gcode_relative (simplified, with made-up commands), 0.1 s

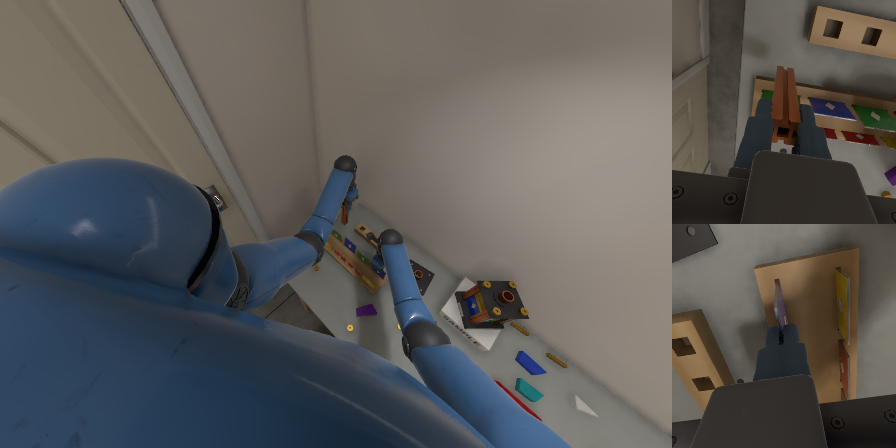R 496 68 84, 0 0 -100, -96 26 0, 2. L 618 302 204, 5 -1 -100, -27 -96 0, 21. Base. Camera 92 37 945, 48 28 -83, 51 -86 0

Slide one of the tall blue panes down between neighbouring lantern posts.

T1 G91 G1 X-2.1 Y-4.9 Z15.2 A0.0 B0.0 C0.0 S0.5
T2 G91 G1 X-2.2 Y-13.2 Z3.5 A0.0 B0.0 C-3.0 S0.0
